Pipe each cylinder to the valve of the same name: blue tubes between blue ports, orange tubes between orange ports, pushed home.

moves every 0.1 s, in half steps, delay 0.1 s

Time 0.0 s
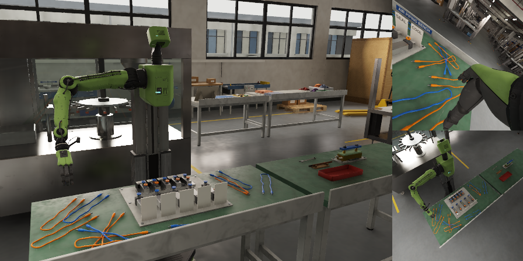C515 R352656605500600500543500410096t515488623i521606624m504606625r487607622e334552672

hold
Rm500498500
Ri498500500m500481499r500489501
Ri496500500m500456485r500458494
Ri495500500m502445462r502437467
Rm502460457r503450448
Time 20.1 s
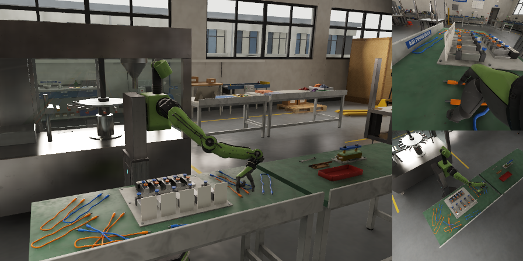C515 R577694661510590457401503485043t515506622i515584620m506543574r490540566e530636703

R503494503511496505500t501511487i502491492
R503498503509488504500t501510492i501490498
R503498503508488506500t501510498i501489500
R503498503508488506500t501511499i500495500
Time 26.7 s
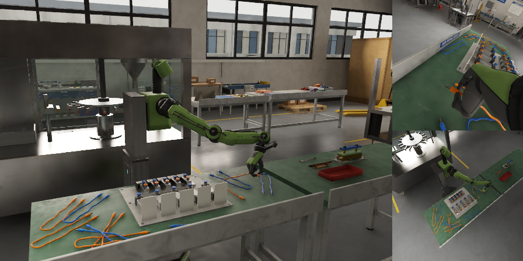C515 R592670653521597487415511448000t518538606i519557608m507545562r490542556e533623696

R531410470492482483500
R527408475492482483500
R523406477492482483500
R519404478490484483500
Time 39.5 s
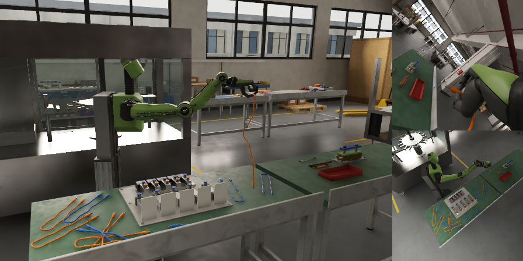C515 R592569710557580482582446521000t518538606i519557608m507545562r490543556e489590710

R520550539490490493500
R515542531494492495500
R509522515
hold
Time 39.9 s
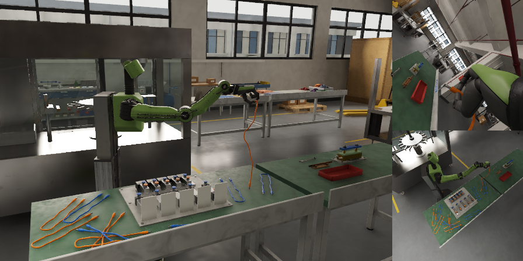C515 R596580717561577480578445530000t518538606i519557608m507545562r490543556e489597715

hold
R497500501
hold
hold
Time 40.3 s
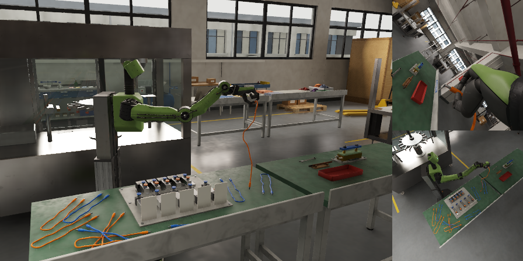C515 R596580718561577480578445530000t518538606i519557608m507545562r490543556e489598715

hold
hold
hold
R503518508498498499500
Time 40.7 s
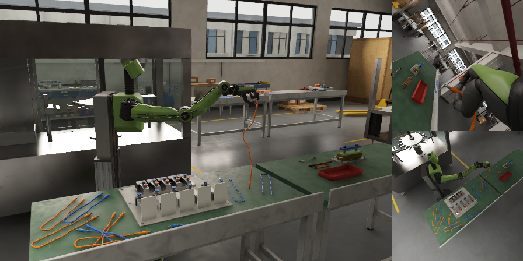C515 R596580718561577480578445530000t518538606i519557608m507545562r490543556e489598715

R507538514496496498500
R507544514
R503536508
R500526504
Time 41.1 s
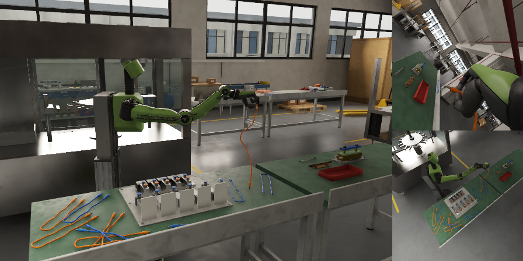C515 R597587720562576480577445532000t518538606i519557608m507545562r490543556e488602716

R498518504
R500512504
R501508503498500499500
R500504500
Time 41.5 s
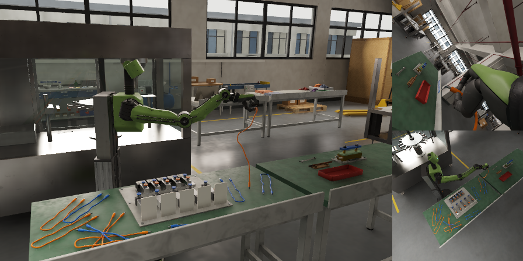C515 R597591721562576480577445533000t518538606i519557608m507545562r490543556e488606716

R500502500500500500500
hold
hold
hold
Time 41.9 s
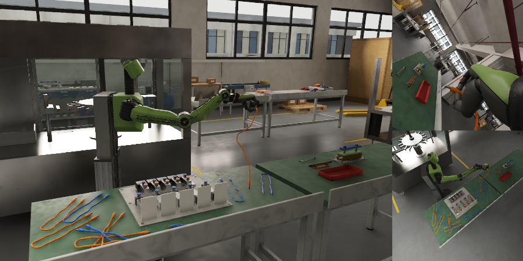C515 R597591721562576481577445533000t518538606i519557608m507545562r490543556e488607716

hold
hold
hold
hold
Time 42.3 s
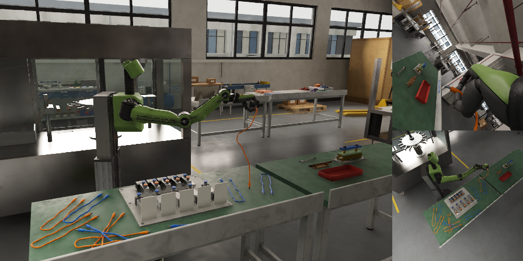C515 R597591721562576481577445533000t518538606i519557608m507545562r490543556e488607716

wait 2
R494510480500504500500
R489524456499506502500
R483538431497510503500
R478546418497512503500
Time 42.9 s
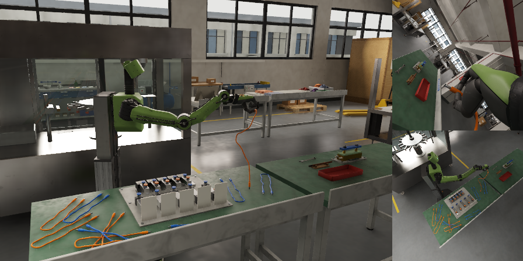C515 R595595714561576478578446530000t518538606i519557608m507545562r490543556e487613712

R470550414496514505500
R467550417494514504500
R463552420492512503500
R459554420490512502500
